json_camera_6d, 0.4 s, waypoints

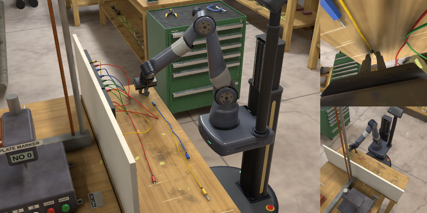R -90 -82 2077, -17 42 89, -94 21 -28, 18. Base. Camera 1051, -3 -85 -53
{"arm": {"position": [-0.090, -0.082, 2.077], "rotation": [0.303, 0.885, -0.354, -0.938, 0.210, -0.277], "gripper": 0.018}, "base": [0.000, 0.000, 0.000]}

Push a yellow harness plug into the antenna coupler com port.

{"arm": {"position": [-0.090, -0.074, 2.081], "rotation": [0.302, 0.885, -0.354, -0.936, 0.204, -0.287], "gripper": 0.018}, "base": [0.000, 0.000, 0.000]}
